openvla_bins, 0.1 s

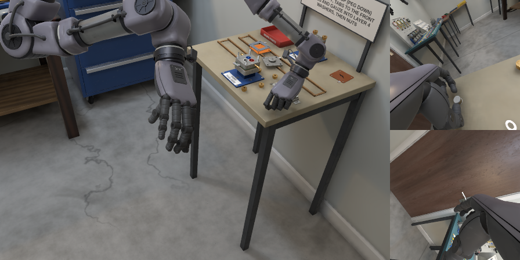R -58 4 757, -38 87 31, 56 49 -67, 96, tips 15 -12 123, 26 105 124, 5 106 125, -16 106 122, -40 102 103. L 278 -77 1287, -9 71 69, 70 -45 55, 11, tips 16 -28 108, 23 -65 110, 5 -44 74, -11 -40 66, -27 -37 59. Base. Camera 797, 3 -75 -66

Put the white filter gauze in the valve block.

128 128 128 128 128 128 255 128 128 128 128 128 128 128 128 128 128 128 128 128 128 128 128 128 128 128 128 128 26 128 127 128 128 130 128 128 128 128 128 128 128 128 128 128 128 128 128
